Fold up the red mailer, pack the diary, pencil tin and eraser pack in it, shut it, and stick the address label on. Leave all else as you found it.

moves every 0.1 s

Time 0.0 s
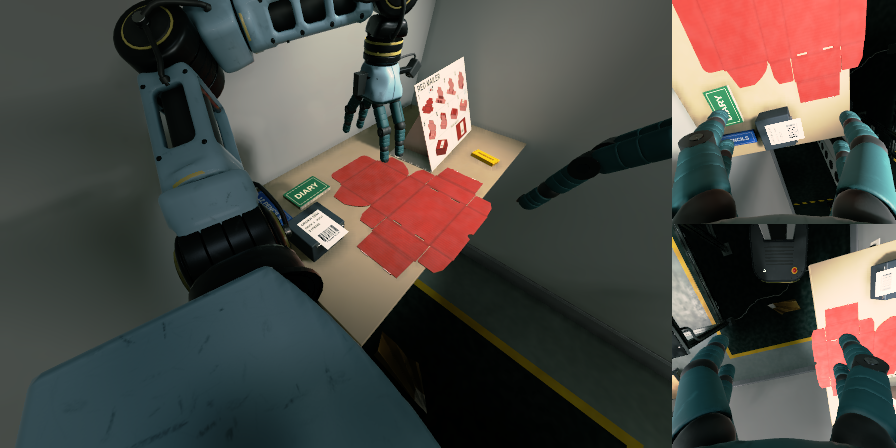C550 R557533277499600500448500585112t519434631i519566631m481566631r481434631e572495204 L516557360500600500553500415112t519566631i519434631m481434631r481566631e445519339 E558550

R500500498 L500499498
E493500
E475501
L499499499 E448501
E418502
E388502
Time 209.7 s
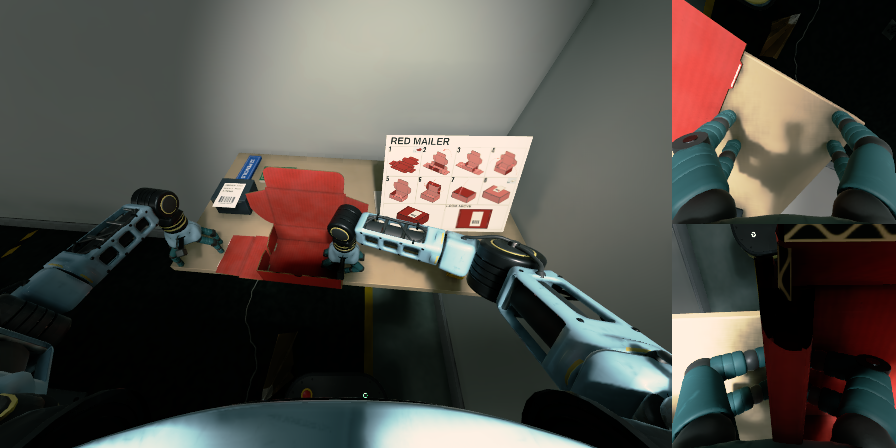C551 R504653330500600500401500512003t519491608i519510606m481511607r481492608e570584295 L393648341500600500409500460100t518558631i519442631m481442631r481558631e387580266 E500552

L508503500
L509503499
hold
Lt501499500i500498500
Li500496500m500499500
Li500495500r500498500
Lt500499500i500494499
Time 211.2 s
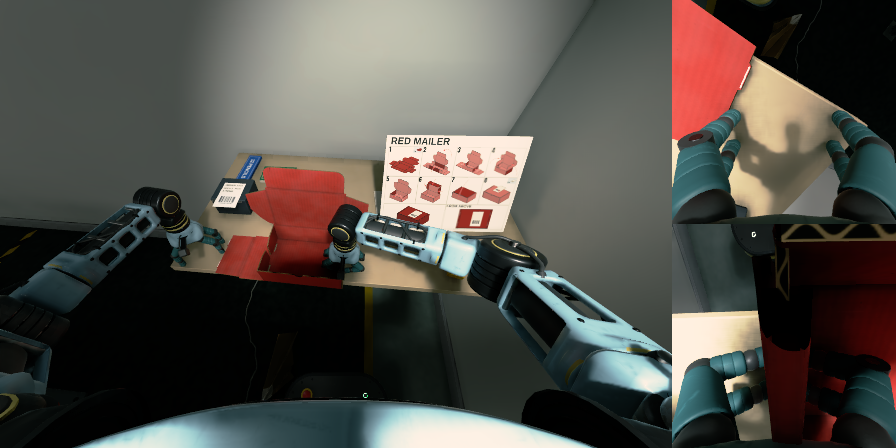C551 R504653330500600500401500512003t519491608i519510606m481511607r481492608e570584295 L395647340500600500409500459095t519558631i519447632m481441631r481557631e387580266 E500552

L510478500i500486496
L515473499i500485496
L521472498i500484495
L526474497i500482494
L530478497i500479493
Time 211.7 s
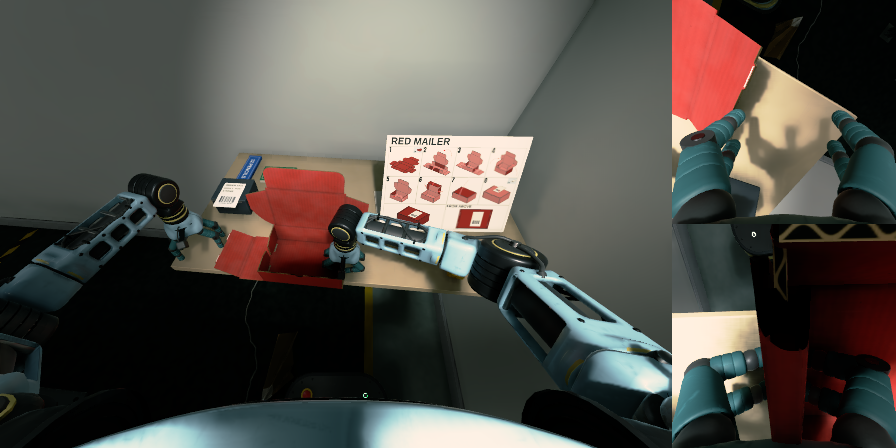C551 R505653330500600500401500512003t519491608i519510606m481511607r481492608e571584295 L400636340499600501409500459090t519558631i519452633m481441631r481558631e385578265 E500552

L528485497i500476493
L521493497i500473492
Li500478492
Li500488495
Li500495498
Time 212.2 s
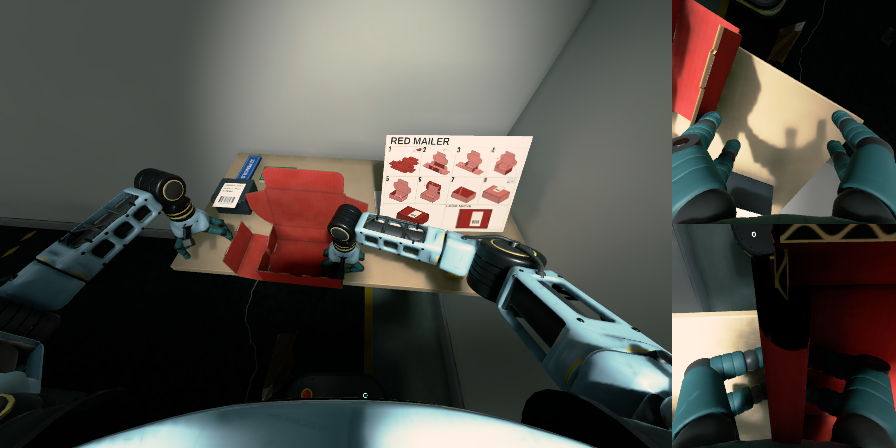C551 R504653330500600500401500512003t519491608i519510606m481511607r481492608e570584295 L405633339500600500409500460112t519558631i519429626m481441631r481558631e385578266 E500552

L502500501i500499500
Li500502501
Li500504502
Li500505502
Li500507502
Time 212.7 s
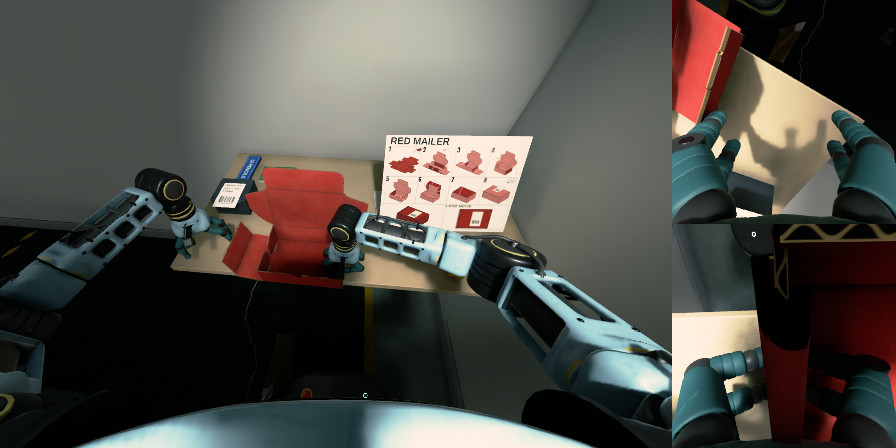C551 R504653330500600500401500512003t519491608i519510606m481511607r481492608e570584295 L405633339500600500409500460107t519558631i519434629m481441631r481558631e385578266 E500552

Li500507502
Li500506501
Li500504501
hold
hold
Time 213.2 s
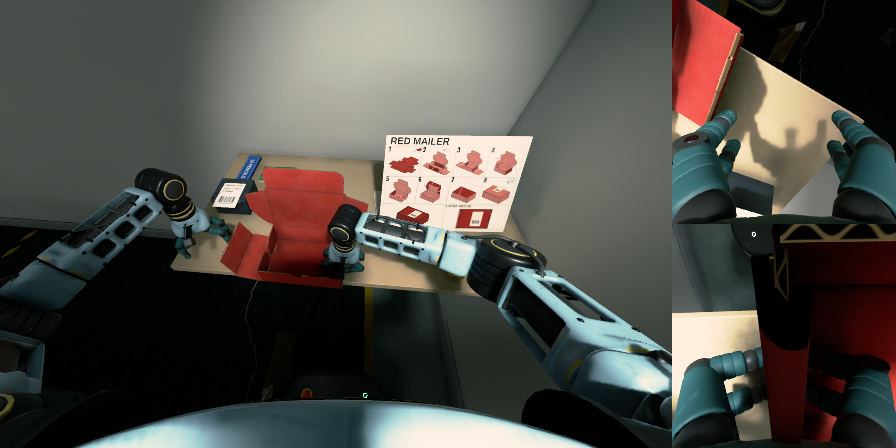C551 R504653330500600500401500512003t519491608i519510606m481511607r481492608e570584295 L405633339500600500409500460099t519558631i519443631m481441631r481558631e385578266 E500552

L489501502t500496500i500504500m500504500r500496500
L478502503t500494500i500505500m500505500r500494500
L470499504m500505500
L471493504t500495500i500504500m500505500r500494500
L479486503t500494500i500504500m500505500r500494500
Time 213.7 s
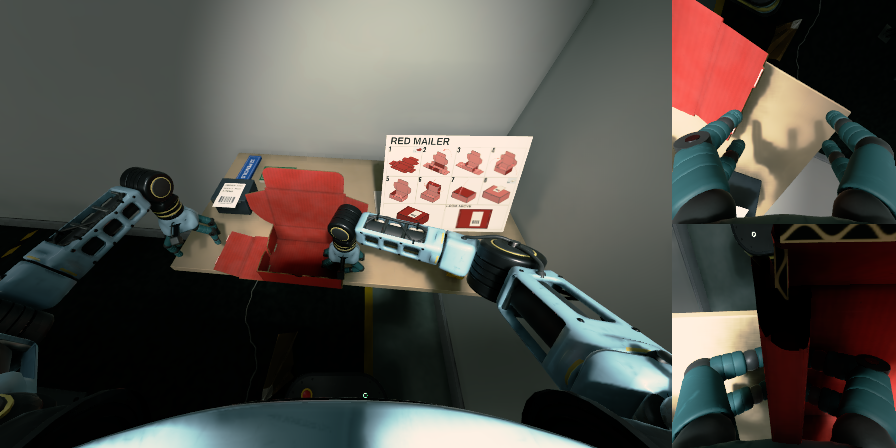C551 R504653330500600500401500512003t519491608i519510606m481511607r481492608e570584295 L397633340500600500409500460085t519550631i519449631m481448631r481551631e384576266 E500552

L489483502500501500500t500494500i500504500m500505500r500494500
L502488501501507498500t500494500i500504500m500505500r500494500
L513496502501514497500t500494496i500504500m500505500r500494498
L520504502501520495500t500494493i500504499m500505499r500494495
L523508503500523494500t500495491i500504497m500505496r500494491
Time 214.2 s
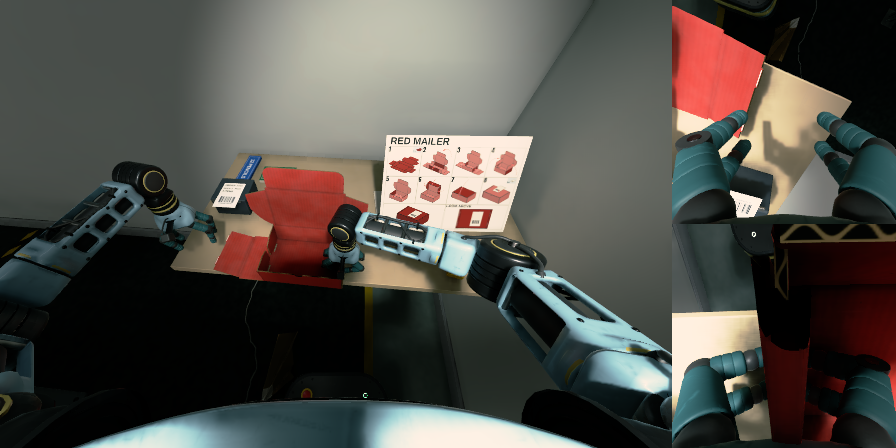C551 R504653330500600500401500512003t519491608i519510606m481511607r481492608e570584295 L398630341503600501404503471070t519541627i519454631m481454631r481543629e384575266 E500552

L524509503501524494500t500495492i500505494m500506493r500495491
L524509503501524494500t500495493i500506491m500506491r500495492
L524509503501524494500t500494494i500505491m500505492r500494493
L523510502501522493500t500493494i500505492m500505492r500493494
L521515501500516491500t500494495i500506493m500506494r500493494
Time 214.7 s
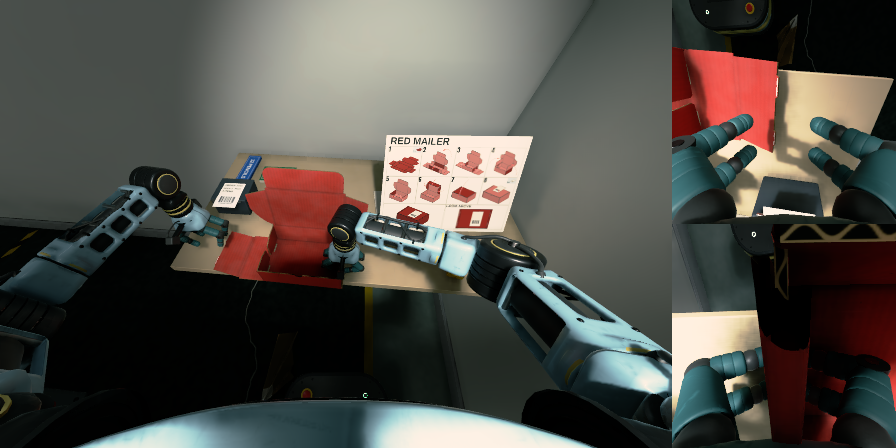C551 R504653330500600500401500512003t519491608i519510606m481511607r481492608e570584295 L408634342512599499401512506051t518530615i519464620m481464619r481532616e386578268 E500552

L518521500500509490500t500495496i500507494m500507494r500494495
L515527500499504488500t500497497i500507494m500507494r500495496
L514529499499501488500t500498497i500506495m500505495r500497497
L514530499499500487500t500498497i500504496m500504496r500498497
L514529498499500488500t500497498i500503497r500498497
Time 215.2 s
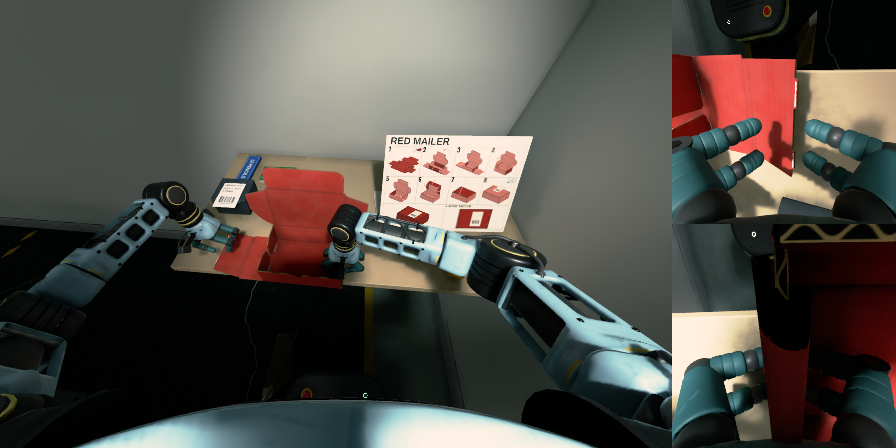C551 R504653330500600500401500512003t519491608i519510606m481511607r481492608e570584295 L415644341528596497405528511036t519525609i519473612m481473611r481526610e389582268 E500552

L513522498499500490500t500496499i500502497m500503497r500497498
L513513499499500493500t500495500i500503498m500503498r500496499
L513507499499500495500t500495501i500503499m500504499r500495500e502502501
L513504499499500496500t500495500i500504499m500504499r500495500
L513503499500500496500t500495500i500504500m500505500r500495500
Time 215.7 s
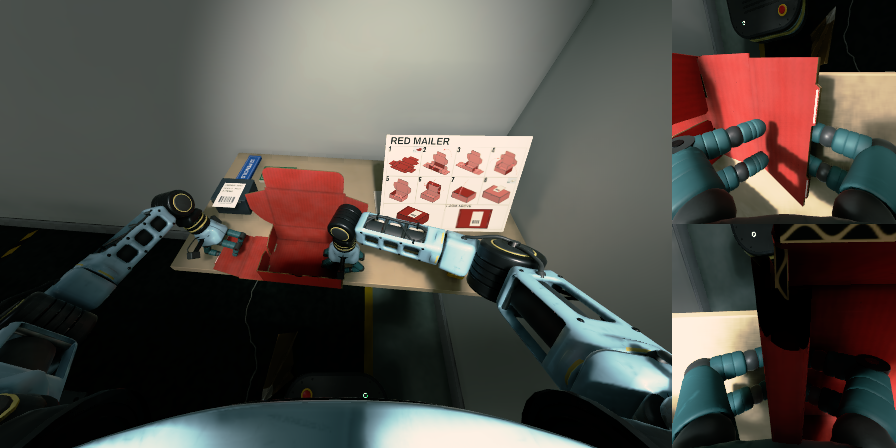C551 R504653330500600500401500512003t519491608i519510606m481511607r481492608e570584295 L420649341537593496408537511025t519518609i519477609m481478609r481520609e391585269 E500552

L513502499500500496500t500495500i500505500m500505500r500495500
L510500499500500496500t500495500i500505500m500505500r500495500
L507497500i500505500m500505500r500495500
L504495500t500501500i500505500m500505500r500495500
L503494500499500498500i500505500m500505500r500495500
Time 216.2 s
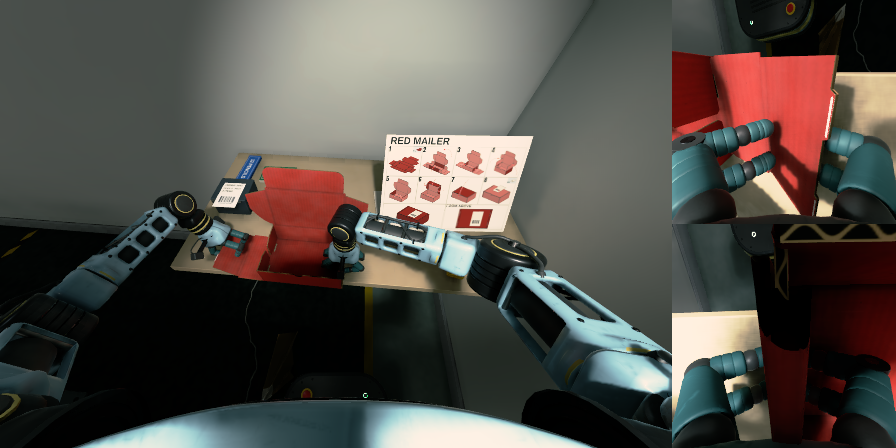C551 R504653330500600500401500512003t519491608i519510606m481511607r481492608e570584295 L423648341541591496409541511014t519514610i519484609m481485609r481513609e392585268 E500552

L502494500i500505500m500505500r500497500
L502494500i500505500m500505500r500501500
L502493500500500498500i500505500m500505500
L502493500i500505500m500505500
Li500505500m500505500r500500499
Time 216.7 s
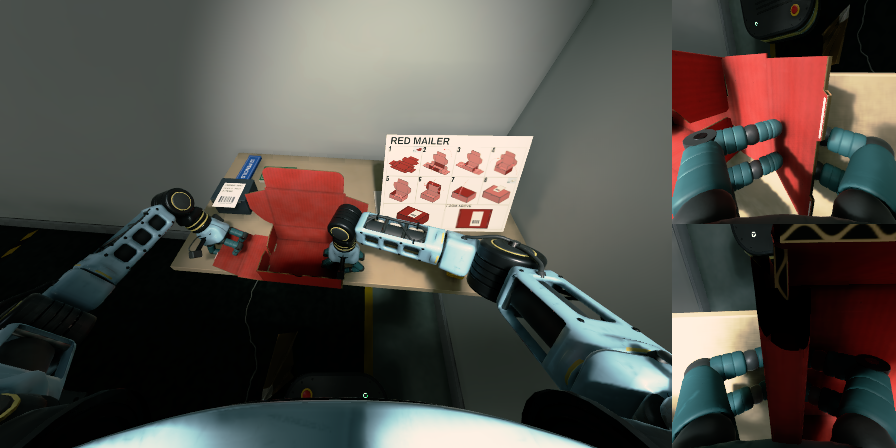C551 R504653330500600500401500512003t519491608i519510606m481511607r481492608e570584295 L424645340543590495410543510008t519515610i519491609m481492609r481514610e391585268 E500552

Lt500499500m500503500r500499499
L501499501t500495497i500505496m500504496r500492495
Lt500492494i500509492m500509492r500487491
Lt500490492i500512488m500512488r500484487
Lt500493495m500511490r500487489
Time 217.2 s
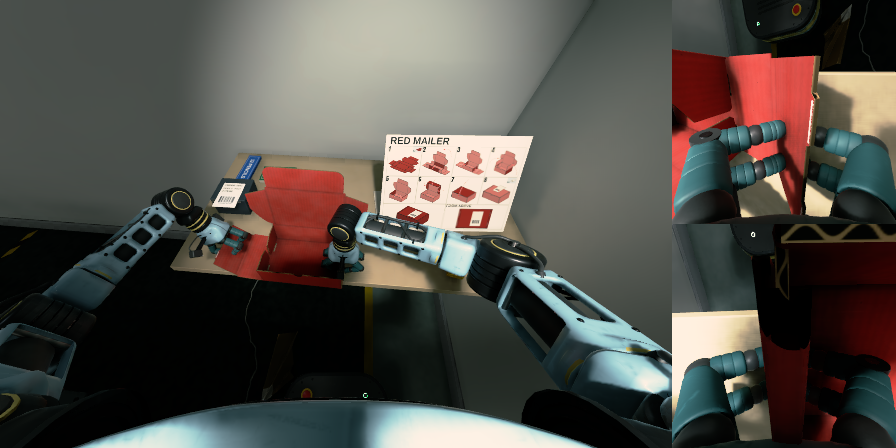C551 R504653330500600500401500512003t519491608i519510606m481511607r481492608e569584295 L424645340544590495411544510000t519510606i519495608m481495607r481510608e391585268 E500552

Lr500488490
Lt500495497r500489491
Lm500511490
hold
L499495500500500503500
L502487500501500508500
L507479499502500514500
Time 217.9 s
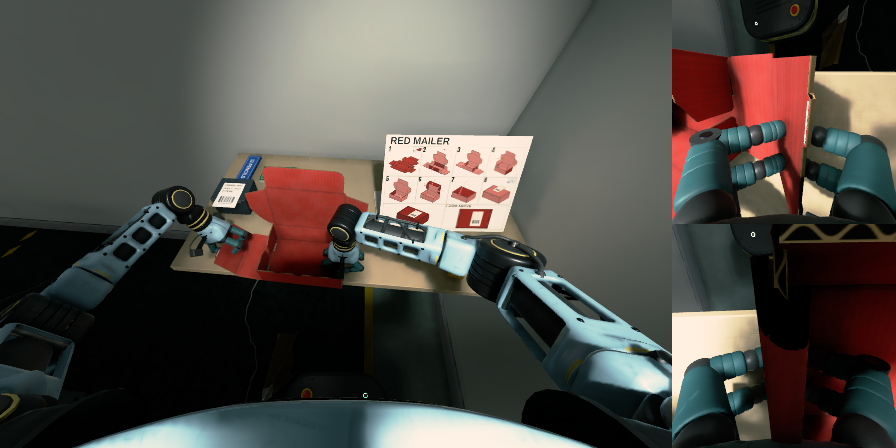C551 R504653330500600500401500512003t519491608i519510606m481511607r481492608e570584295 L425643340540592496409540510000t519510607i519495607m481495607r481510607e391584268 E500552

L513473498502500519500
L519470498502500523500
L524470498503500525500
L528472497503500525500
L533475496503500524500
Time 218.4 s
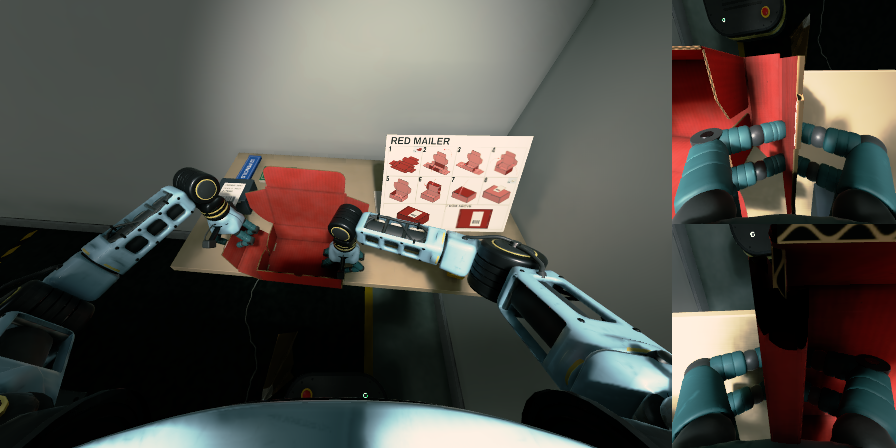C551 R504653330499600500401499512003t519491608i519510606m481511607r481492608e570584294 L431633340513599499401513511000t519510606i519496607m481496607r481509607e391581272 E500552

L536480496503500523500
L540484496503501522500
L542489495502501520500
L543494495502501517500e533499529
L537497496501500513500t500497499e527495525
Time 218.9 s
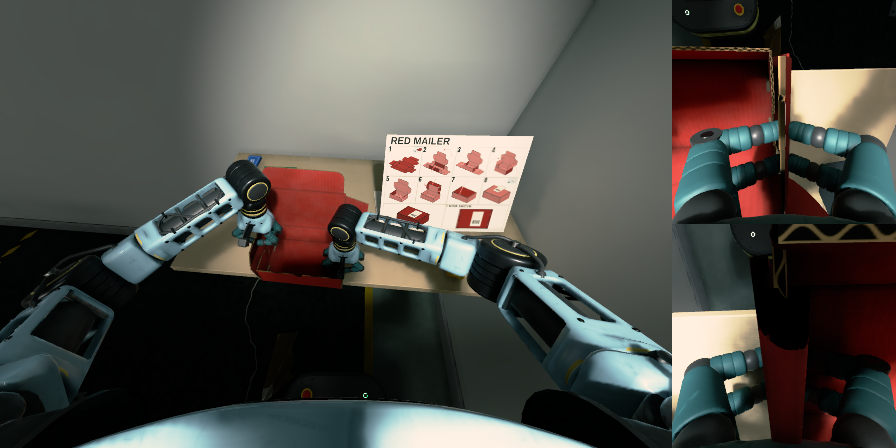C552 R504653330500600500401500512003t519491608i519510606m481511607r481492608e570584294 L447627338482598502402482511000t519509606i519496607m481496607r481509606e402582282 E500552

L524499497501500508500
hold
hold
Li500511489m500511489r500490493
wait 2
L501499500500500500500
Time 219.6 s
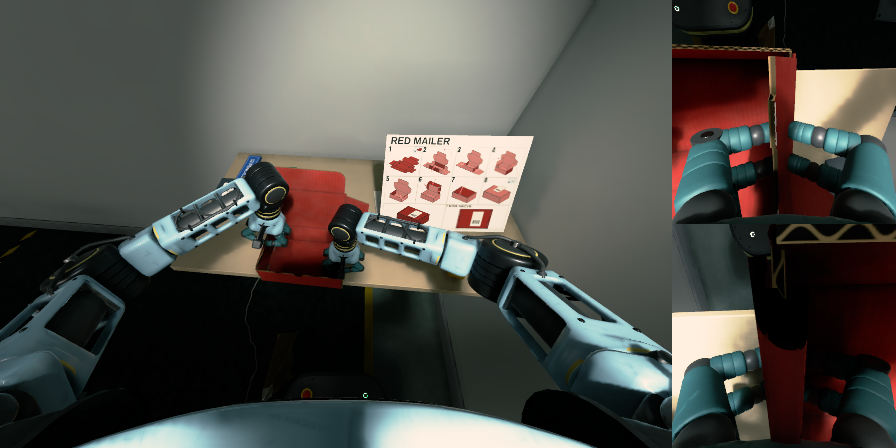C552 R504653330499600500401499512003t519491608i519510606m481511607r481492608e570584294 L451627337477597503403477510000t519509606i519496607m481496607r481509606e406581287 E500552

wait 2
L501500500i500511488m500511487
Lt500498499i500507493m500507493r500494496
Lt500499500i500501499m500501499r500499499
Lt500502500i500498500m500498500r500502500
Lt500504500i500496500m500496500r500504500
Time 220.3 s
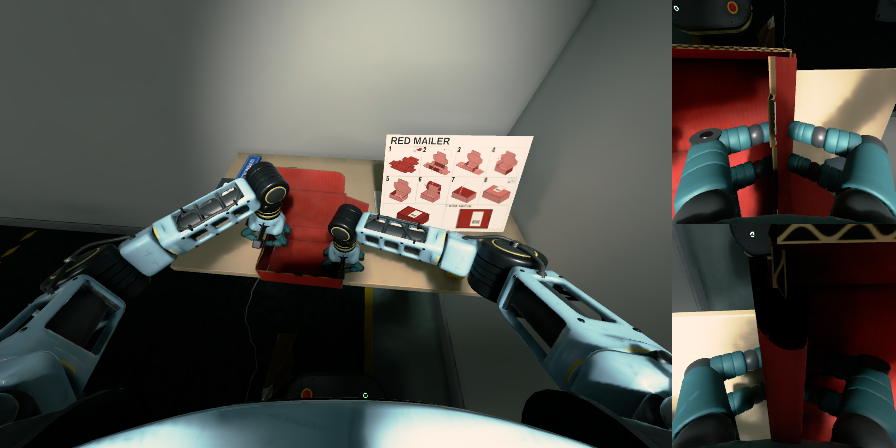C552 R504653330499600500401499512003t519491608i519510606m481511607r481492608e570584294 L451627337476597503403476510000t519510606i519494608m481494608r481511607e406581287 E500552

Lt500508500i500489499m500489499r500508500
Lt500515504i500480501m500480501r500516503
Lt500512504i500484501m500484501r500517503
Li500490501m500490501r500515503
Lr500508502
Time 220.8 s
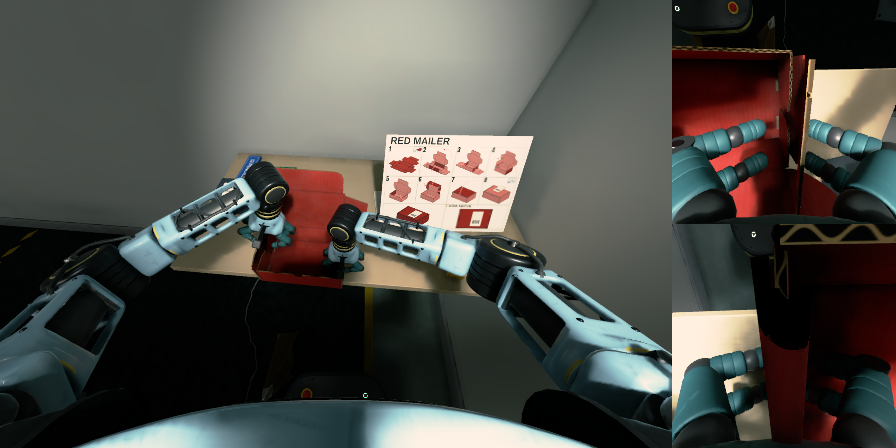C551 R504653330500600500401500512003t519491608i519510606m481511607r481492608e570584295 L451627337477597503403477510034t519526610i519476609m481476609r481526610e406581287 E500552

Lt500501501r500504501
L496497501499500496500t500501501r500501500
L485488502498501486500t500501501r500500499
L471481503497501476500t500500499r500499499
L455480505496501469500t500498499i500503499m500503499r500497499
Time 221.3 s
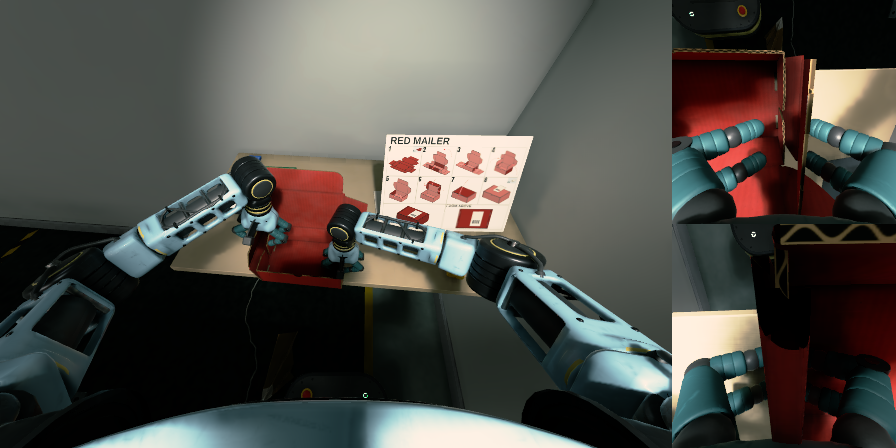C552 R504653330500600500401500512003t519491608i519510606m481511607r481492608e569584294 L447624338488599501401488511036t519527611i519475609m481475609r481526611e401580283 E500552

L442485507496500467500t500495498i500506498m500506498r500493498
L432494509497500469500t500499500i500499501m500499501r500500499
L426505510498500474500t500501500
L425515509499500480500
L434520508499499487500
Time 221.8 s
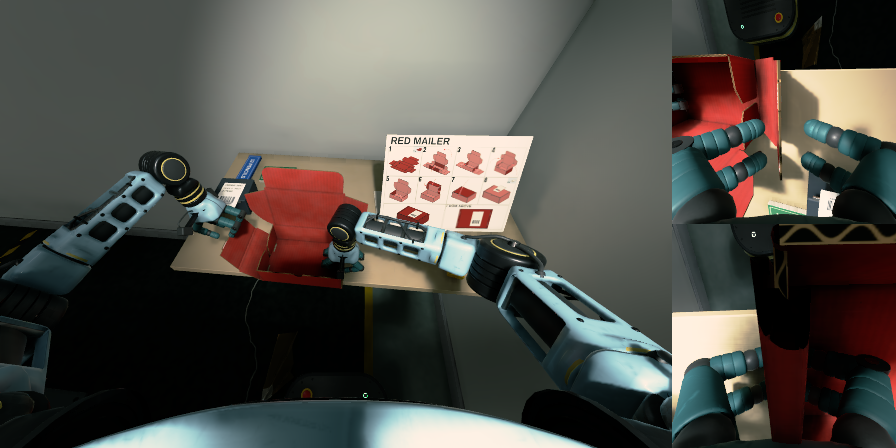C551 R504653330500600500401500512003t519491608i519510606m481511607r481492608e570584295 L423623341528596497405528511034t519525610i519475610m481475610r481525609e386575270 E500552

L456516505
L478509503
L493504500500500500500
L499501500
hold
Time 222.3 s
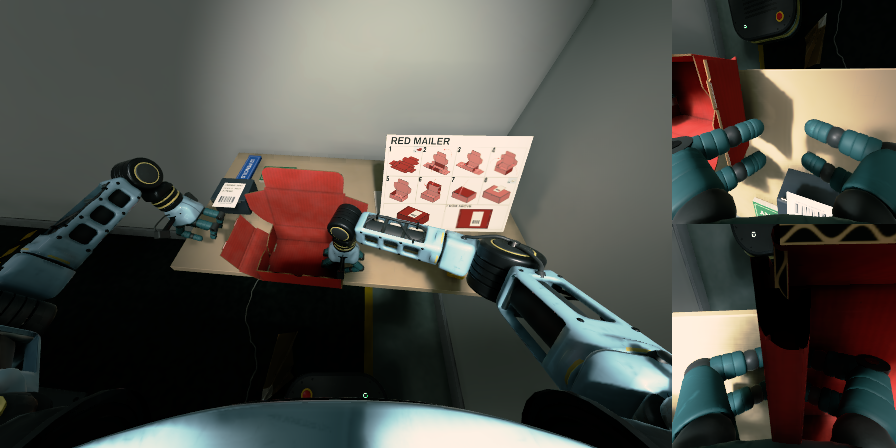C551 R504653330500600500401500512003t519491608i519510606m481511607r481492608e570584295 L412627342534594496407534510035t519525610i519475610m481475610r481525609e385575268 E500552

L501501500
L502510500500500499500
L503522500499500497500
L504532500499500495500
L505536500499500494500
L513530498499500492500
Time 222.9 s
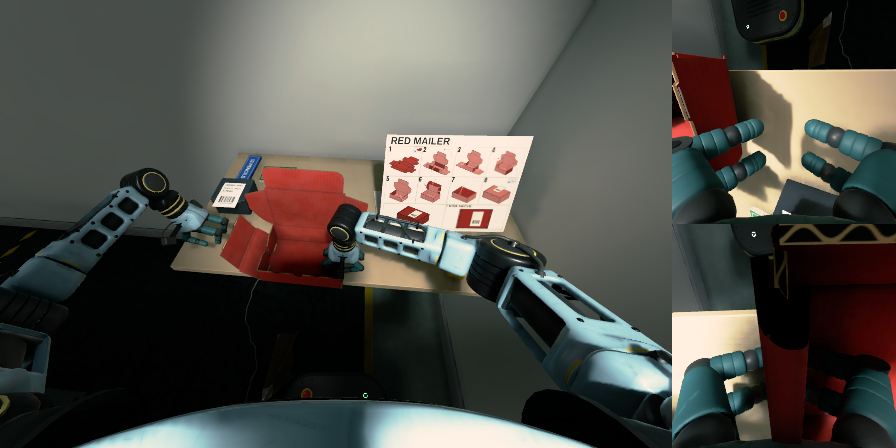C551 R504653330500600500401500512003t519491608i519510606m481511607r481492608e570584295 L412633342537593496408537510035t519525610i519475610m481475610r481525609e387578268 E500552

L522520497499500491500
L530509496499500489500
L534501496499500488500
L534494496499500487500
L533489497498500486500
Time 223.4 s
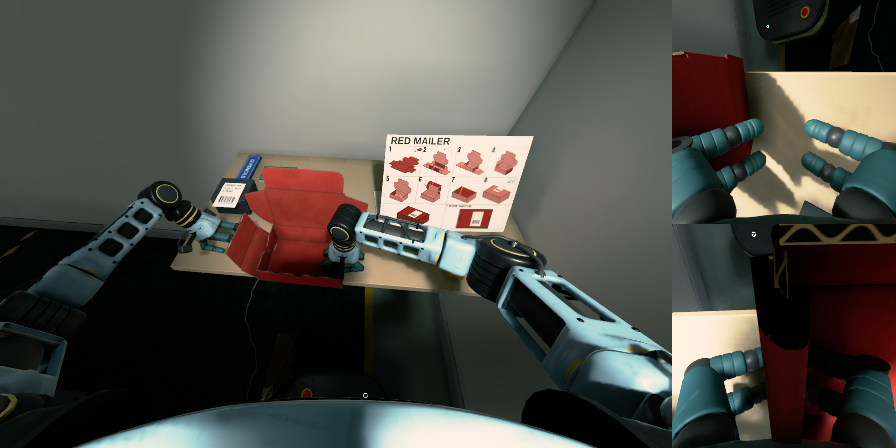C551 R504653330500600500401500512003t519491608i519510606m481511607r481492608e570584295 L423639340551586494415551510035t519526610i519475610m481475610r481525609e389583268 E500552

L533486497498500486500
L533486497498500486500
L534489496499500488500
L535492495499500490500e503505499
L536494496499500492500
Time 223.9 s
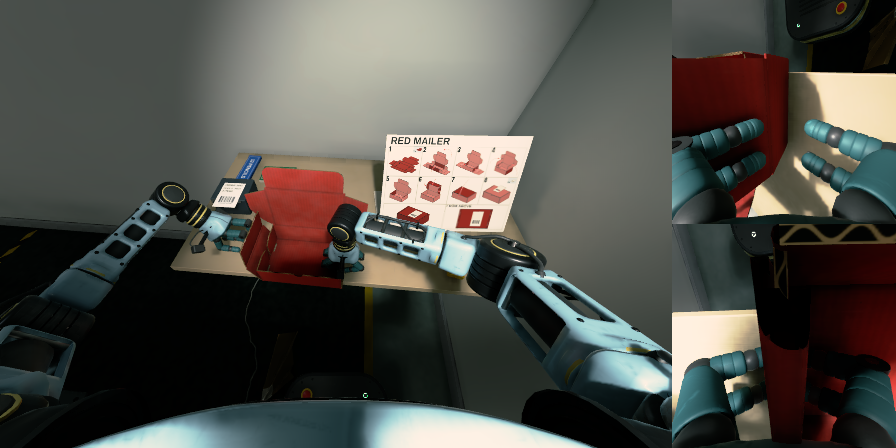C551 R504653330500600500401500512003t519491608i519510606m481511607r481492608e570584295 L436634339565576493425565509035t519526610i519475610m481475610r481525609e391585268 E500552

L537497496
L536502496500500499500
L535506496501500505500
L527509497501500512500m500499500
L520510498502500518500
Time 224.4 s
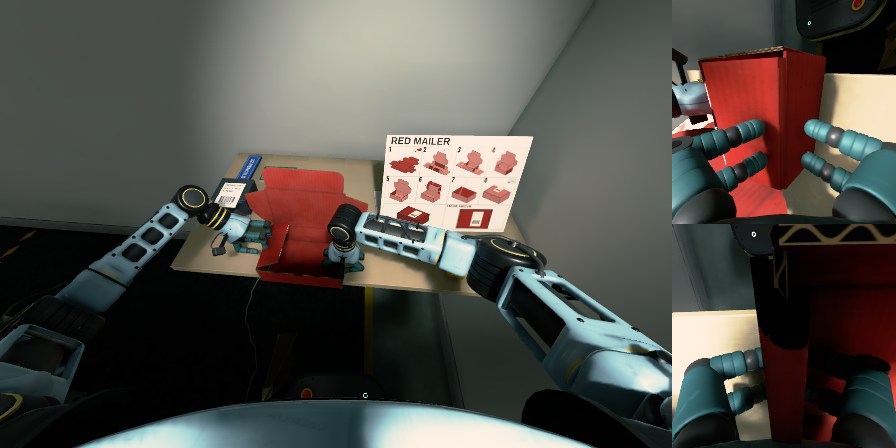C551 R504653330500600500401500512003t519491608i519510606m481511607r481492608e570584295 L448634338566575493426566508034t519526610i519476609m481476609r481525609e393587268 E500552

L512511499502500522500
L506511499503500523500
L502510500503500522500i500499501m500498501
L501508500503500521500
L501506500503500519500m500498501
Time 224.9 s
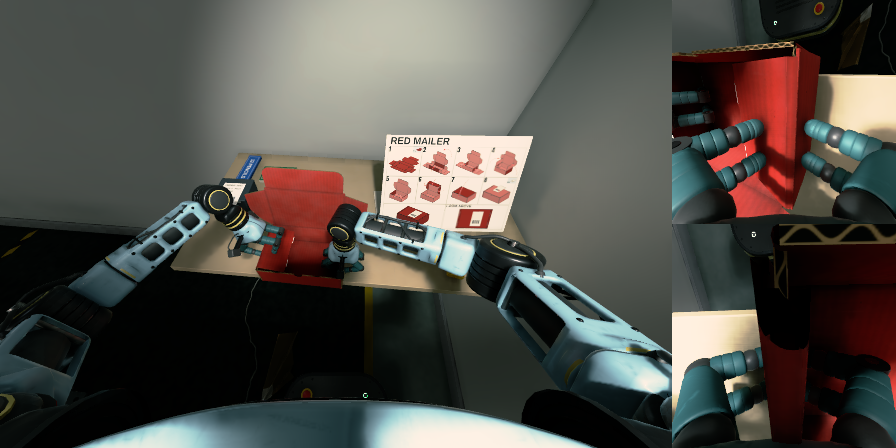C551 R504653331500600500401500512003t519491608i519510606m481511607r481492608e570584295 L452638337543590495410543510035t519526610i519475610m481475609r481525609e395586272 E500552

L501506501502500518500
L501506500502500518500
L500507501502500519500m500499500
L500508500502500519500
L500508501503500519500
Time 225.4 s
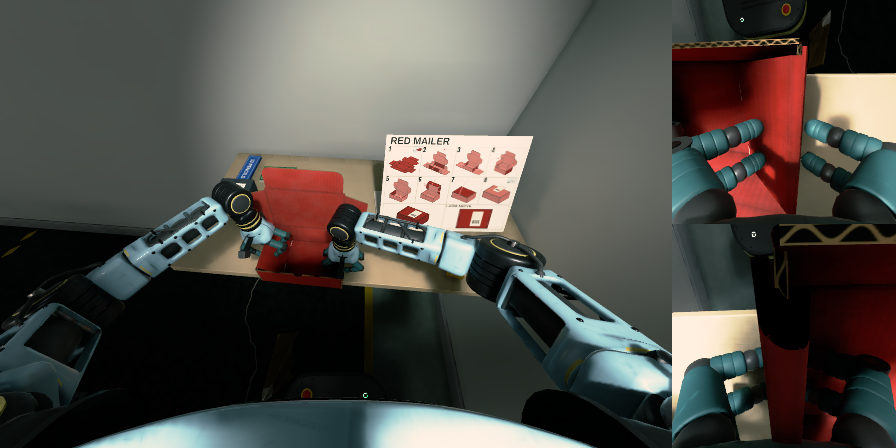C551 R504653331500600500401500512003t519491608i519510606m481511607r481492608e569584295 L451641337519598498402519511035t519526610i519475610m481474610r481525609e398586276 E500552

L500507500502500515500
hold
hold
hold
hold
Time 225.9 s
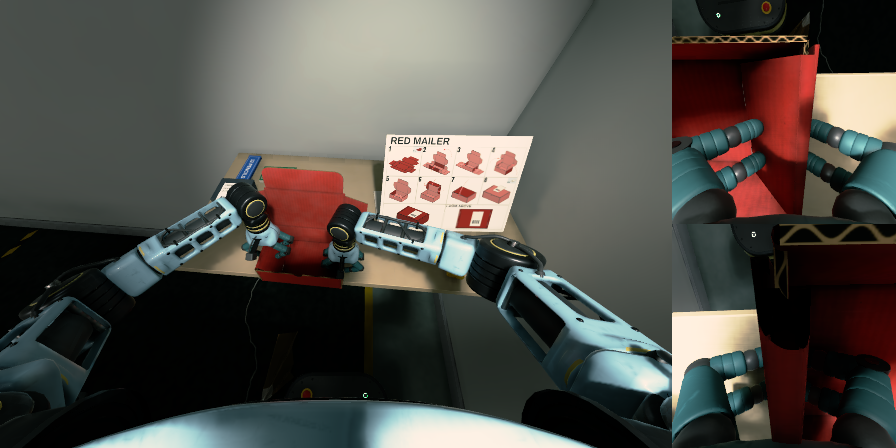C551 R504653330500600500401500512003t519491608i519510606m481511607r481492608e569584295 L450643337503600500401503511035t519526610i519475610m481475610r481525609e400586278 E500552

L500504501500500501500t500498499r500497500
L499507501500500502500t500496499m500499500r500495500
L498509501500500503500t500496499m500500501r500498500
L498510500t500495500m500500501r500501500
L498508500500500501500t500495500m500500501
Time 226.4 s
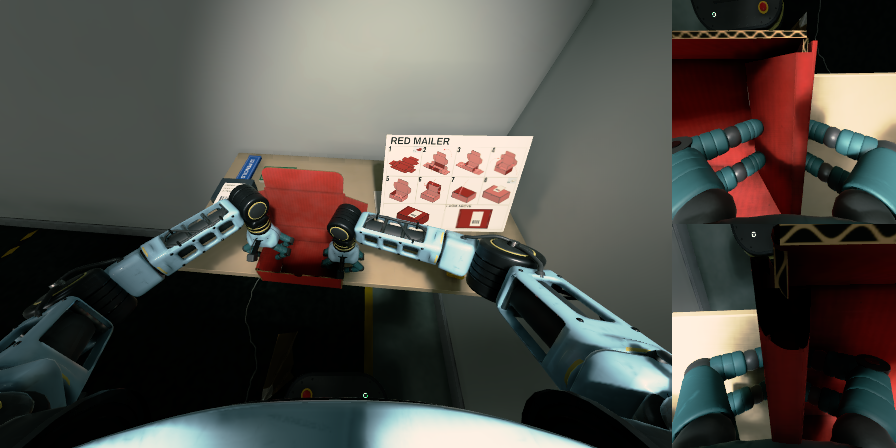C551 R504653330500600500401500512003t519491608i519510606m481511607r481492608e569584295 L450645337501600499401501511031t519521609i519475610m481474610r481523609e401586279 E500552

L497505501500500499500t500498499i500505498m500505498r500494498
L496503501500500497500t500494495i500514492m500514492r500485492
L496502501500500496500t500490492i500520487m500520486r500480486
L497501501500500495500t500490492i500518487m500518487r500483487
L498500500500500494500t500489493i500514492m500514492r500484489
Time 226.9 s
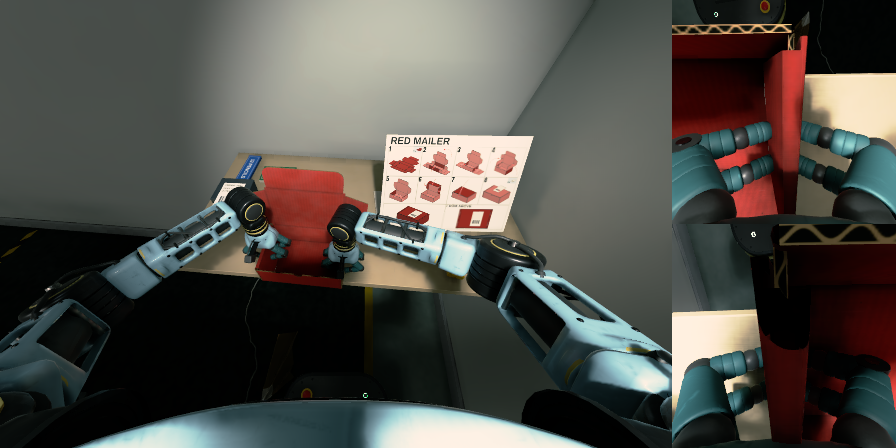C552 R504653330500600500401500512003t519491608i519510606m481511607r481492608e570584294 L449646337505600499401505511014t519515606i519485605m481485605r481515605e400586277 E500552

L497499500500500494500m500512493r500484490
L498499500499500493500i500510495m500509495r500486491
L500500500499501493500t500491495i500509496m500509496r500486492
L501500500499501493500t500492495i500510495
L501501500499501492500m500510494
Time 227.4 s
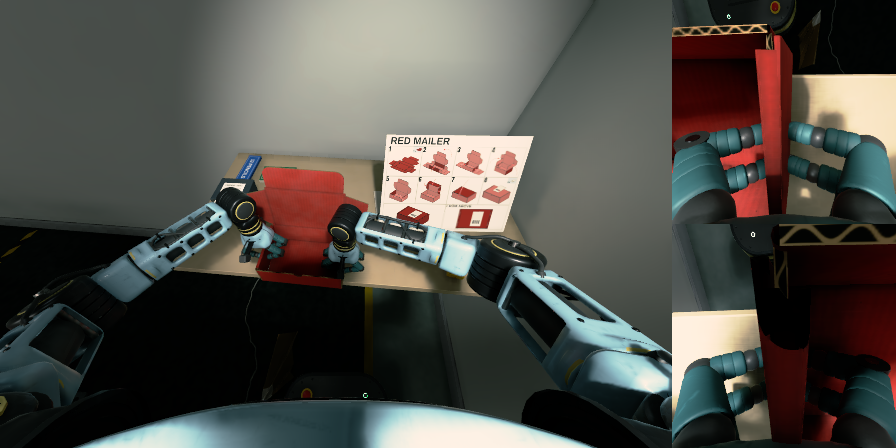C552 R504653330500600500401500512003t519491608i519510606m481511607r481492608e570584294 L448646337513599498402514511004t519509605i519489605m481489605r481509605e398586275 E500552

L502501500499500492500i500511492r500487490
Li500512492m500511492
hold
hold
hold
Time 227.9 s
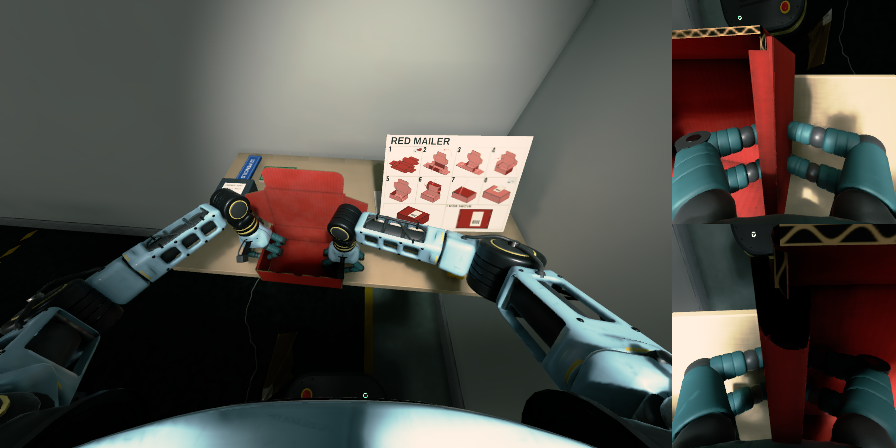C551 R504653330500600500401500512003t519491608i519510606m481511607r481492608e570584295 L448646337520598498403520510004t519509606i519489606m481489606r481509605e397587274 E500552

L501503500500501504500
L501505500501501507500
L501507500501501511500
L500508500501500512500
L500510500501500512500
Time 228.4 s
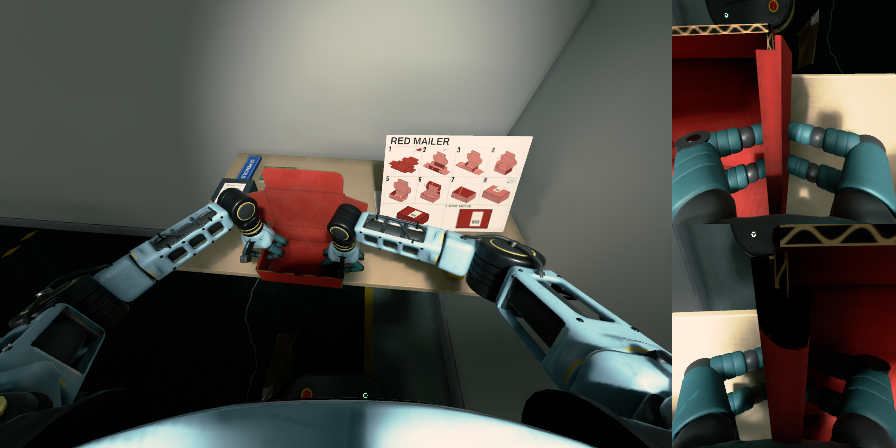C551 R504653331500600500401500512003t519491608i519510606m481511607r481492608e569584295 L448647338510600499401510511003t519508605i519489605m481489605r481508605e398587276 E500552

L500511500501500512500
L500512500501501512500
L500513500501501511500i500511492m500511492
L499515500500501511500
L499516500500501511500
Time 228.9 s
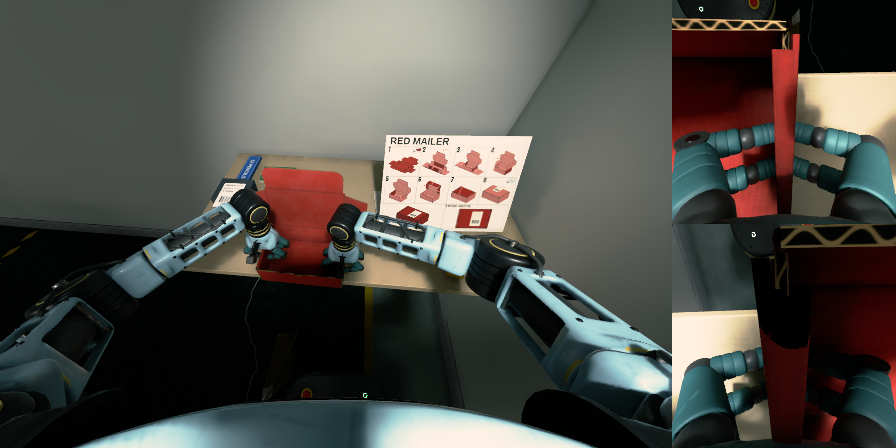C551 R504653331500600500401500512003t519491608i519510606m481511607r481492608e569584295 L447647339496600501401495511003t519509605i519490602m481490603r481509604e401587279 E500552

hold
L500515500500500505500
hold
hold
hold
L500514500499500498500t500495497i500507497m500507497r500490494
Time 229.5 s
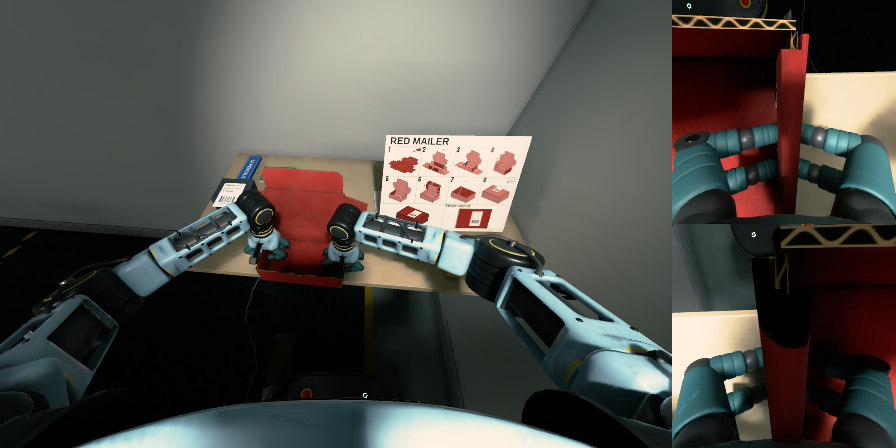C551 R504653331500600500401500512003t519491608i519510606m481511607r481492608e569584296 L447648339491600502401490511003t519509605i519490602m481490602r481509604e403587281 E500552

L500513500499500496500t500498499i500503499m500502499r500496498
L501515500498501495500t500501500i500499500m500499500r500501500
L501517500498501496500
L501517500499500497500t500499500r500499501
L501512500500500497500m500501500
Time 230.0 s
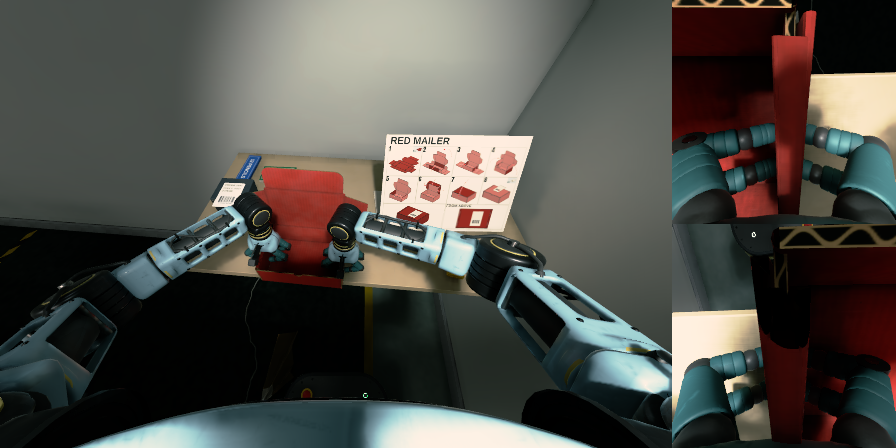C551 R504653330500600500401500512003t519491608i519510606m481511607r481492608e570584295 L447651338496600500401496511006t519511605i519489602m481489602r481511604e402588278 E500552

L501510499500500497500i500501499
L501510499500500497500t500499499
Li500502499
Lt500498499m500502500r500498500
hold
